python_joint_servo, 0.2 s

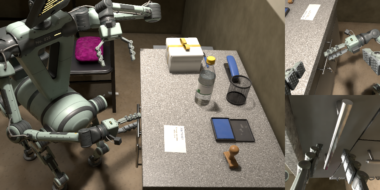R joints 26 13 -25 91 -91 58 -146, 589 91 745, 20 97 -15, -13 -13 -98, 44. L joints 94 53 -57 139 -102 90 60, 470 101 982, 67 -29 -68, -40 -92 0, 116. Torso joints 233. Camera 1228 -581 1704, -51 56 -66, 72 69 4
right.servo_j([0.451, 0.225, -0.442, 1.585, -1.581, 1.019, -2.545])
right.gripper.move(0.044)
left.servo_j([1.636, 0.930, -0.988, 2.421, -1.789, 1.571, 1.048])
left.gripper.move(0.116)
torso.move(0.233)

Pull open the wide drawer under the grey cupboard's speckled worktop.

right.servo_j([0.455, 0.219, -0.449, 1.582, -1.588, 1.013, -2.542])
right.gripper.move(0.004)
